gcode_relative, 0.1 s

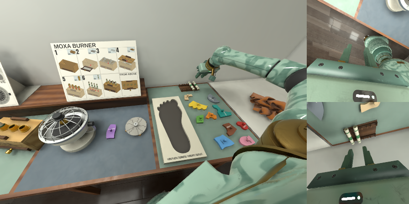R 525 -632 141, 48 -21 -85, 41 91 0, 29. L 384 365 260, 0 2 -100, -20 -98 -2, 38. Base. Head -32 45. Camera 165 -43 504, 61 -37 -70, -52 -85 0

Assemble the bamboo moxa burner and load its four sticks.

T1 G91 G1 X0.7 Y0.4 Z-21.8
